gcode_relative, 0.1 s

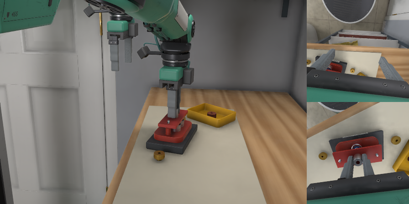R 488 33 88, 0 0 -100, 11 99 0, 22. L 313 151 181, 0 0 -100, 0 100 0, 110. Camera 621 -777 382, -21 93 -31, 97 23 1

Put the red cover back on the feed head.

T1 G91 G1 X0.1 Y0.2 Z-0.8 A0.0 B0.0 C0.0 S0.4
